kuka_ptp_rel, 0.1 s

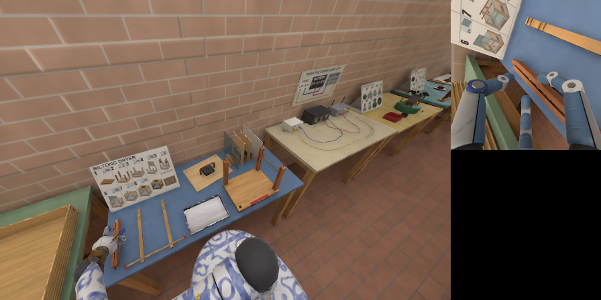R joints -95 99 -70 70 56 28 -126, 516 483 791, 74 1 -67, -67 10 -73, 46, tips 0 -31 147, 27 15 147, -27 15 147. Torso joints 585. Base. Camera 14 113 1616, 66 -35 -67, -47 -88 0

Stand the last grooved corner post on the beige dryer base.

PTP_REL {A1 0.08, A2 1.06, A3 -1.12, A4 -1.74, A5 -1.25, A6 1.32, A7 1.20}
GRIP(46.0)
